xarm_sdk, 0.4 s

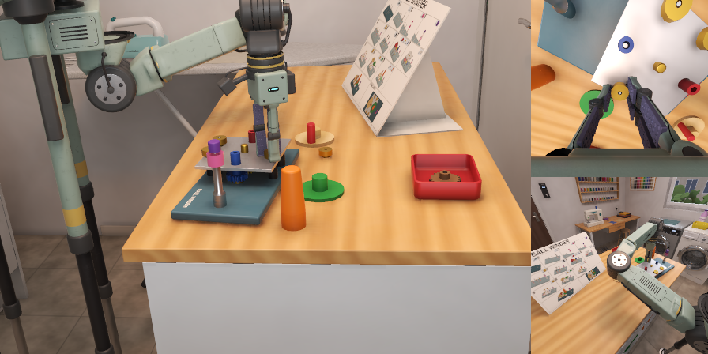R 492 -403 75, 0 0 -100, -2 100 0, 26. Base. Camera 254 -1427 473, 20 90 -40, 97 -24 -6
arm.set_servo_cartesian([491.5, -403.3, 74.8, -179.9, -0.1, -179.1])
arm.set_gripper_position(181)
base.move(0.0, 0.0, 0.0)

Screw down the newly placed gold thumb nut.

arm.set_servo_cartesian([492.5, -402.9, 75.9, -180.1, 0.0, -200.2])
arm.set_gripper_position(139)
base.move(0.0, -0.1, 0.0)
